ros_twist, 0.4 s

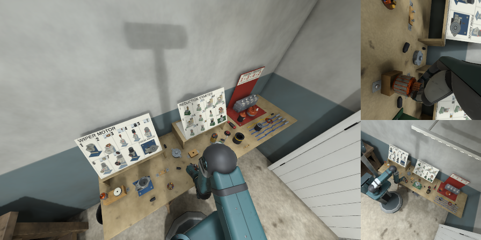R 205 452 93, 62 33 -71, -47 88 0, 10, tips 15 30 124, 15 66 125, 7 44 69. Base. Head 62 50. Camera -24 242 961, 30 57 -77, 88 -47 0

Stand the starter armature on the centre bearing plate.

twist: {linear: {x: 0.000, y: 0.001, z: 0.030}, angular: {x: 0.00, y: 0.00, z: 0.00}}
gripper: {position: 0.000}
thumb: {thumb_x: 0.002, thumb_y: 0.005, thumb_z: -0.003}
index: {index_x: 0.003, index_y: -0.002, index_z: -0.001}
middle: {middle_x: 0.000, middle_y: 0.000, middle_z: -0.011}
cmd_vel: {linear: {x: 0.000, y: 0.000}, angular: {z: 0.000}}
head: {pan: 0.00, tilt: 0.00}
